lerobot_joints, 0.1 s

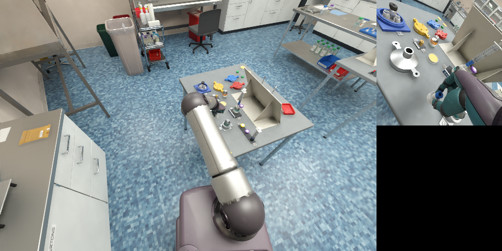R joints -19 76 -36 68 7 20 57, 715 -77 940, 0 0 -100, 68 -73 1, 4, tips 15 33 124, 16 58 126, 7 45 63, -10 42 56, -22 42 51. Torso joints 871. Base. Camera 18 152 1748, 59 -2 -80, -4 -100 0
{"j1.pos": -19.5, "j2.pos": 76.1, "j3.pos": -36.2, "j4.pos": 68.1, "j5.pos": 7.1, "j6.pos": 19.6, "j7.pos": 56.6, "grip.pos": 4, "thumb_x.pos": 15.0, "thumb_y.pos": 32.9, "thumb_z.pos": 124.0, "index_x.pos": 15.8, "index_y.pos": 58.3, "index_z.pos": 125.8, "middle_x.pos": 6.5, "middle_y.pos": 44.7, "middle_z.pos": 62.6, "ring_x.pos": -10.4, "ring_y.pos": 42.1, "ring_z.pos": 56.0, "little_x.pos": -21.9, "little_y.pos": 42.1, "little_z.pos": 50.9, "t1.pos": 870.9, "forward.pos": 0.0, "left.pos": 0.0, "turn_left.pos": 0.0}

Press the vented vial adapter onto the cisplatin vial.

{"j1.pos": -16.8, "j2.pos": 68.4, "j3.pos": -35.1, "j4.pos": 78.4, "j5.pos": 6.2, "j6.pos": 15.3, "j7.pos": 52.3, "grip.pos": 0, "thumb_x.pos": 15.9, "thumb_y.pos": 44.4, "thumb_z.pos": 120.6, "index_x.pos": 17.8, "index_y.pos": 45.9, "index_z.pos": 121.7, "middle_x.pos": 6.5, "middle_y.pos": 44.7, "middle_z.pos": 62.4, "ring_x.pos": -10.5, "ring_y.pos": 42.0, "ring_z.pos": 55.8, "little_x.pos": -21.5, "little_y.pos": 42.1, "little_z.pos": 50.7, "t1.pos": 870.9, "forward.pos": 0.0, "left.pos": -0.1, "turn_left.pos": 0.0}
